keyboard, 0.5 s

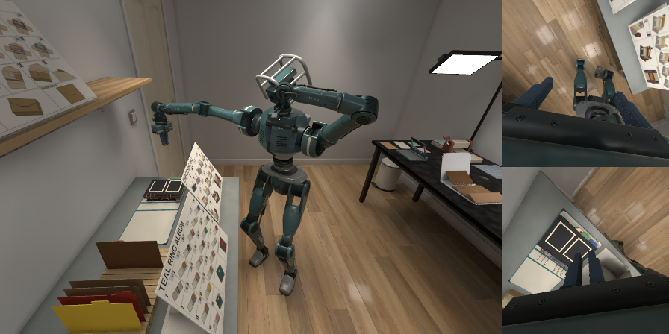R -498 548 1230, 1 100 -1, 50 0 86, 12. L 128 378 869, 0 100 0, -77 0 64, 110. Base. Camera 1649, 1 50 87, 100 -2 0

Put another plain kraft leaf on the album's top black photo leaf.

B 85 73 10.0
